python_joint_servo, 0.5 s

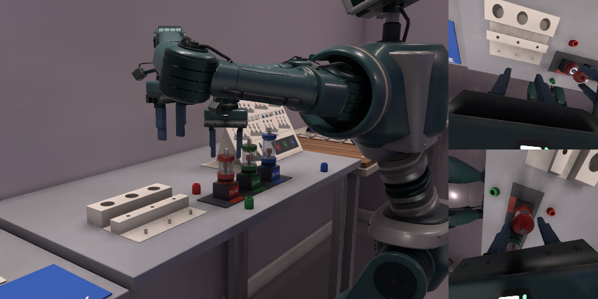R joints 91 -5 -88 80 -89 92 144, 406 113 128, 0 0 -100, 86 50 0, 57. L joints 108 66 -94 109 -79 100 -136, 413 313 211, 0 0 -100, 0 -100 0, 50. Torso joints 404. Base. Camera -305 1053 406, 59 -78 -22, -79 -61 0
right.servo_j([1.589, -0.083, -1.537, 1.393, -1.562, 1.609, 2.518])
right.gripper.move(0.057)
left.servo_j([1.892, 1.150, -1.632, 1.910, -1.372, 1.748, -2.370])
left.gripper.move(0.050)
torso.move(0.404)
base.move(0.000, 0.000, 0.000)

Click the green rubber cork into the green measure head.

right.servo_j([1.666, 0.065, -1.461, 1.530, -1.482, 1.689, 2.569])
left.servo_j([1.808, 1.164, -1.644, 2.262, -1.409, 1.626, -2.044])
left.gripper.move(0.040)
